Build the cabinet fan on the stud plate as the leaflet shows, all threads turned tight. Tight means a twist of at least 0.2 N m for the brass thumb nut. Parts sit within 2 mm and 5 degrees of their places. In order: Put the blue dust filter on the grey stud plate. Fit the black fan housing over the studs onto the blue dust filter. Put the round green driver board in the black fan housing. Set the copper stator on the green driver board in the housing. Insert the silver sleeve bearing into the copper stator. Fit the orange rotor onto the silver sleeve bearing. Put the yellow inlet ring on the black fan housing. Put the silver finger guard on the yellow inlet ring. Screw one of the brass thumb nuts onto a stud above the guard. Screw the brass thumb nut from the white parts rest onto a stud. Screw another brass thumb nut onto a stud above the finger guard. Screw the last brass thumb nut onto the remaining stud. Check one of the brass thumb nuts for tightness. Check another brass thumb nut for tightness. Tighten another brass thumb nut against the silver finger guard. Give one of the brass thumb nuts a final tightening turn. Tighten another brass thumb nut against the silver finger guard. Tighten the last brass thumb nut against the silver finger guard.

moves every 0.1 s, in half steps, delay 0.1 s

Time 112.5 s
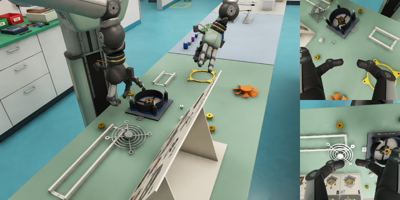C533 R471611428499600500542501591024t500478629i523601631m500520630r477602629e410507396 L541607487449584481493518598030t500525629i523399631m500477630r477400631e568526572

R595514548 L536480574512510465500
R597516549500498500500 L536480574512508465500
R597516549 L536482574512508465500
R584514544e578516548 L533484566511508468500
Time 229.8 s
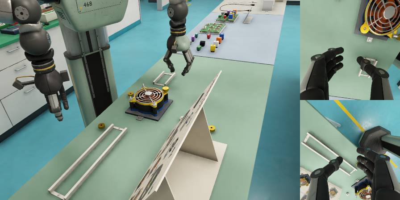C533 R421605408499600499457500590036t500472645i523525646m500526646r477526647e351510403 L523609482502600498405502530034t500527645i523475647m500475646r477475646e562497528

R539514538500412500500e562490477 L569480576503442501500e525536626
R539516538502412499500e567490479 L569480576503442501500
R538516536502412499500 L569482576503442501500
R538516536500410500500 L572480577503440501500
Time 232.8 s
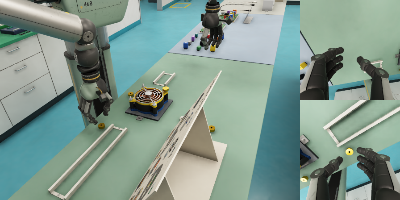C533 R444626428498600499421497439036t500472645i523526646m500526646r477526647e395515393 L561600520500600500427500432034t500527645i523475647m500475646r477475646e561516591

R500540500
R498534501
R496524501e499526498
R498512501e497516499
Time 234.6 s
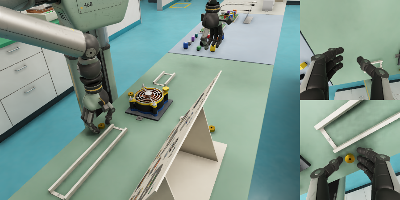C533 R444636428498600499422498438035t500473645i523525646m500525646r477525647e396524393 L561601520500600500427500432034t500527645i523475647m500475646r477475646e561516591

Rt500504500i500496500m500496500r500495500
Rt500504500i500496500m500496500r500495500
Rt500504500i500496500m500496500
Rt500501500i500500501m500500501r500501500
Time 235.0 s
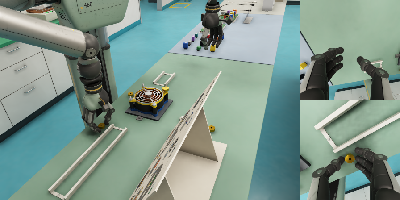C533 R444636428498600498422498438025t500477644i523520646m500520646r477519647e396524393 L561601520500600500427500432034t500527645i523475647m500475646r477475646e561516591

Rt500506498i500498499m500497499r500497499
Rt500514495i500493498m500493498r500493498
Rt500520492i500490496m500489496r500489496
Rt500516493r500492497
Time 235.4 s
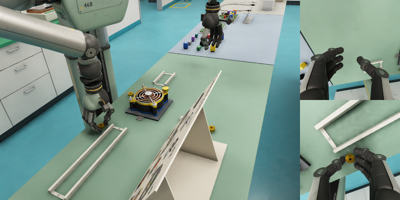C533 R444636428498600498422498438020t500481644i523517646m500519647r477516646e396524393 L561601520500600500427500432034t500527645i523475647m500475646r477475646e561516591

Rt500512496i500495499m500485496r500495499
Rt500506499i500499501m500487497r500499501
Rt500503499i500501501r500501501
Rt500501500i500503501m500489497r500503501
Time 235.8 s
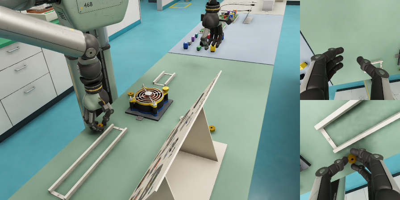C533 R444636428498600498422498438019t500487642i523509644m500523648r477508644e396524393 L561601520500600500427500432034t500527645i523475647m500475646r477475646e561516591

R498494501t500499501i500505502m500491498r500504502
R498484501t500498501m500492498r500504502
R499464503500496500500i500504501m500494498r500504501
R504440505500492500500t500499500
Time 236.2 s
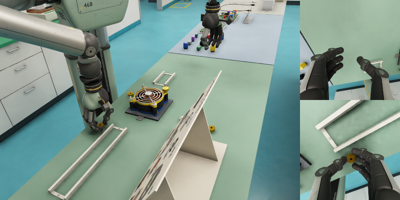C533 R444634428498600499422498438020t500482644i523513645m500521647r477512646e395523393 L561601520500600500427500432034t500527645i523475647m500475646r477475646e561516591

R518436519500472500500i500502501
R540450540500442500500
R556462553502420499500t500503499m500495499e583468514
R563468559502412499500t500505499i500499500r500499500e593470521
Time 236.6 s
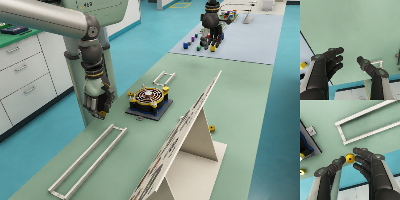C533 R449623432499600498438498422021t500480645i523516646m500519647r477514646e400515393 L560600520501600500427500432034t500527645i523475647m500475646r477475646e561516591

R561470560500412500500i500498499e590472524
R558472558500414500500e586476530
R554472554502418499500e574474533
R551472551501424497500t500502499
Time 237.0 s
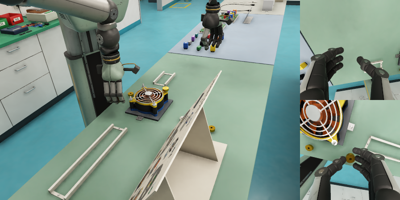C533 R463616445499600498499498400020t500481645i523515646m500520647r477514646e420509399 L561601520500600500427500432034t500527645i523475647m500475646r477475646e561516591

R537486539499442498500t500501500i500501501m500495499
R518510519500472500500m500496499r500501501
R504518505502490499500t500501500
R497510499
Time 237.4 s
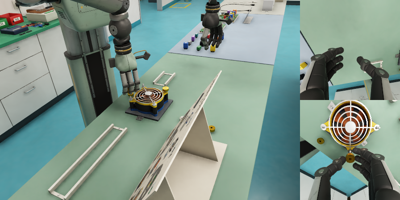C533 R472614453500600498540498408021t500481645i523516647m500519647r477514646e432506404 L561601520500600500427500432034t500527645i523475647m500475646r477475646e561516591

Rm500497499
hold
Rt500501499
Ri500501500
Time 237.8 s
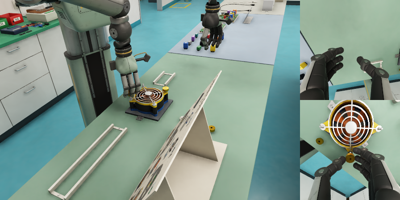C533 R471616453501600498541498409021t500480645i523516647m500519647r477515647e431507404 L561600520500600500427500432034t500527645i523475647m500475646r477475646e561516591

hold
hold
hold
Rt500503499i500499499m500497499
R496500501498500501500m500496499
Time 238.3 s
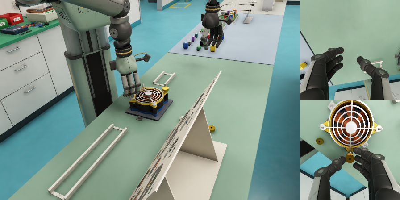C533 R472616453501600498541498409022t500480645i523517647m500519647r477515647e431507404 L561601520500600500427500432034t500527645i523475647m500475646r477475646e561516591

R497504499t500504499
R497506497i500499500r500499499
R497506497t500504499
R497506499
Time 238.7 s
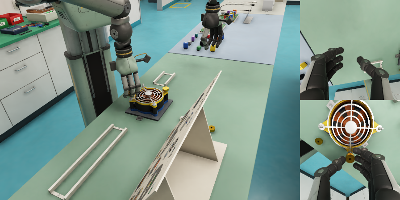C533 R471616453500600498541498409021t500481645i523516646m500519647r477514647e432508404 L561601520500600500427500432034t500527645i523475647m500475646r477475646e561516591

R498506501
R498506501t500502499
R498506501
R496504501t500502500
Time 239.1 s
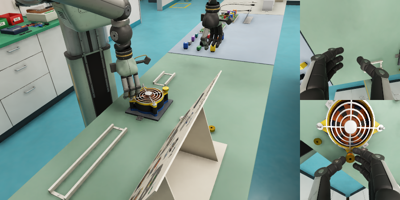C533 R471618452501600498541498409021t500481645i523515646m500519647r477514646e432509404 L561601520500600500427500432034t500527645i523475647m500475646r477475646e561516591

hold
Rt500503499
Rt500503499
Rt500502499i500501500
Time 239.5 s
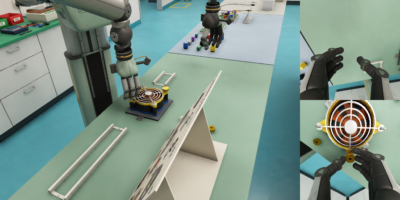C533 R471619453501600498541498409021t500480645i523515646m500519647r477514646e432510404 L561601520500600500427500432034t500527645i523475647m500475646r477475646e561516591

R498498501500494500500t500504499i500499500m500494498r500499500
R497500499500482500500t500509497i500497499m500492497r500497499
R497504499499470498500t500514494i500494498m500489496r500494498
R497506499499460498500t500513495
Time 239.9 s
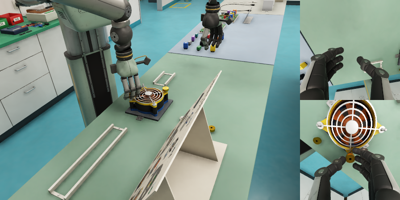C533 R471619453501600498547498412020t500481645i523514646m500519647r477513646e433510404 L561601520500600500427500432034t500527645i523475647m500475646r477475646e561516591

R496504500500460500500r500497499
R497502499500466500500t500510497i500499500m500488496
R499502498500486500500t500509497
R499502498500512500500t500509497r500501500
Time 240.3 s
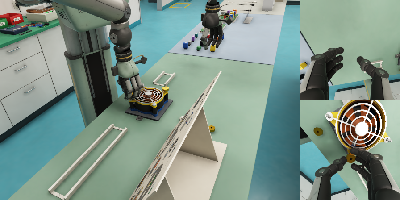C533 R471620453502600498569497428019t500483644i523510644m500520647r477508644e433509404 L561601520500600500427500432034t500527645i523475647m500475646r477475646e561516591

R497500499500546500500t500509497i500501500m500489497r500501501
R499500498499582498500t500508497m500490497
R499502498499604498500e502516499
R499502498499612498500t500508497r500501500
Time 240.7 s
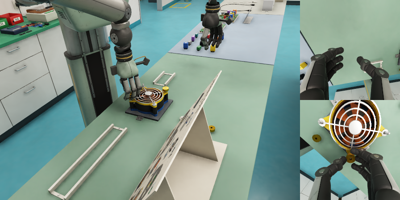C533 R471620453501600497543497410019t500483644i523510645m500519647r477509645e433511404 L561601520500600500427500432034t500527645i523475647m500475646r477475646e561516591

R499502498498614501500i500501501m500491498
R499502498499616503500t500508497
R499502498499614503500
R499502498498614501500e499518498
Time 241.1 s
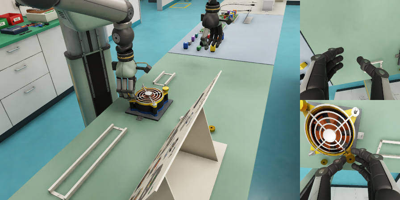C533 R472620453499600497462497408019t500482644i523511645m500519647r477510645e433515404 L561601520500600500427500432034t500527645i523475647m500475646r477475646e561515591

R499502496498616501500e503496503
R497502497498616501500e500490500
R497500497500614500500
R495502498500614500500
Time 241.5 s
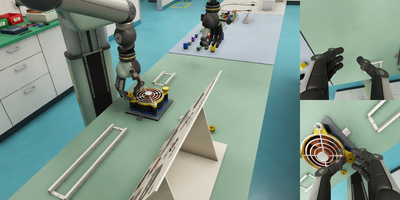C533 R472620453496600499406496467019t500483644i523512645m500519647r477510645e433515403 L561601520500600500427500432034t500527645i523475647m500475646r477475646e561515591

R495502498500616500500
R495502498498616501500e491504495
R496502500499614503500e497488499
R494500500500616500500
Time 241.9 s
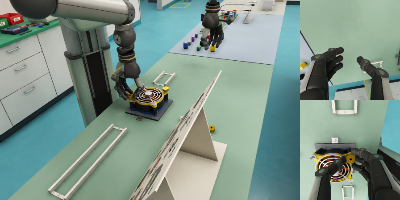C533 R472620452497600502412497548019t500483644i523512645m500520647r477510645e430519402 L561601520500600500427500432034t500527645i523475647m500475646r477475646e561516591

R494502500500616500500
R494502500500614500500e486520493 Le502498499
R494500502500614500500
R494502502500614500500e497498499 Le501500497
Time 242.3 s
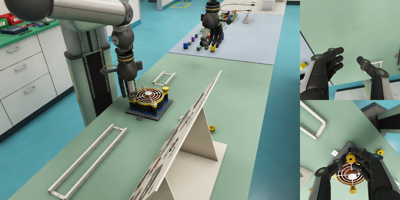C533 R472620452500600504478497598019t500483644i523512645m500520647r477510645e427520400 L561600520500600500427500432034t500527645i523475647m500475646r477475646e561516591

R494502502500614500500e501488502
R495500504500614500500
R497500503500612500500
R497502503500614500500e505498502
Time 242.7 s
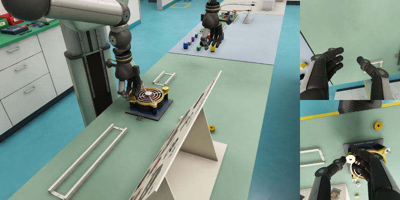C533 R472620452503600502559496581019t500482644i523512645m500519647r477510645e425520400 L561601520500600500427500432034t500527645i523475647m500475646r477475646e561516591

R497502503500616500500e514486507
R500500504500614500500
R499500503500598500500
R499502503500568500500
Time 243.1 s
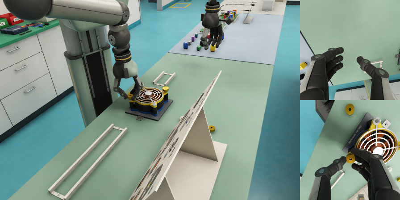C533 R471620452504600500599496510019t500482644i523512645m500519647r477510645e427520400 L561601520500600500427500432034t500527645i523475647m500475646r477475646e561516591

R501500502500542500500
R501500502500532500500
R501502502500532500500
R500500500500532500500
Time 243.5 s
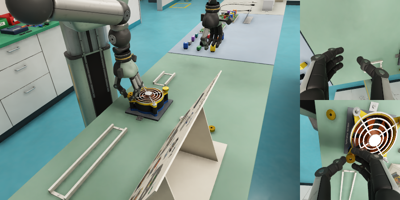C533 R471620452503600499596497471019t500482644i523512645m500519647r477510645e427522400 L561601520500600500427500432034t500527645i523475647m500475646r477475646e561516591

R501500502500532500500e492540497
R500502500500526500500e481584497
R500502500502516499500e482570499
hold
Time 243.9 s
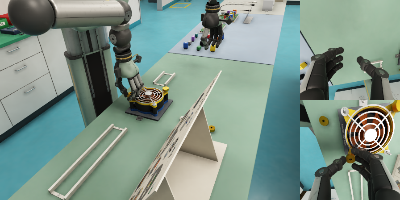C533 R471620452502600498587497451019t500482644i523512645m500519647r477510645e426531400 L561601520500600500427500432034t500527645i523475647m500475646r477475646e561516591

hold
hold
R500500500497496499500t500505499m500493498
R500500500497490499500t500501500m500498500e506484500
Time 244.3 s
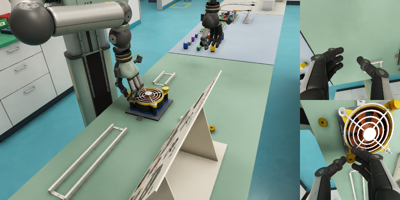C533 R471620452503600499586497448019t500482644i523512645m500519647r477510645e425534400 L561600520500600500427500432034t500527645i523475647m500475646r477475646e561516591

R500500500500480500500t500499500m500501500e506468498
R500500500502466499500i500501500r500501500e507462501
R498500501502434499500i500502500m500501500r500502500
R497500499500404500500t500500499m500501500
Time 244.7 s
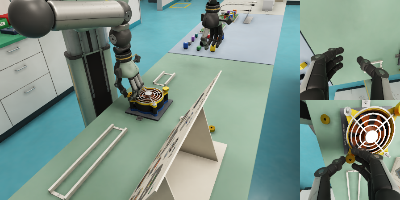C533 R472620452503600498592497462022t500480645i523512645m500520647r477510645e426529400 L561601520500600500427500432034t500527645i523475647m500475646r477475646e561516591

R497500497499390498500t500497499i500505500m500504499r500505500
R499498498502386499500t500494500i500509501m500505500r500510501e494484496 Le501500497
R497498499502386499500t500494500i500509501m500503500r500510501
R498498501502384499500t500497501m500501500
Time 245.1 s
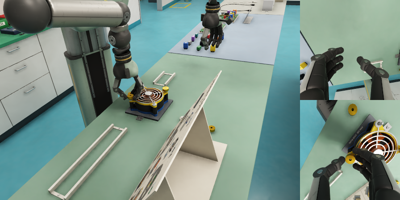C533 R472621452503600501593497537028t500478644i523517646m500523647r477515645e425526399 L561601520500600500427500432034t500527645i523475647m500475646r477475646e561516591

R498500501500388500500m500499500r500504501e506480500
R498500501500386500500i500502500
R500498500502386499500
R500498500502386499500
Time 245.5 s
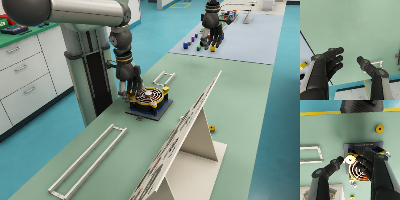C533 R472621452501600503532497595032t500474645i523523646m500524647r477522646e426522400 L561601520500600500427500432034t500527645i523475647m500475646r477475646e561516591

R497498499499386498500r500501500e513478506
R496498501500386500500
R498498501502386499500
R498500501502386499500e517478510
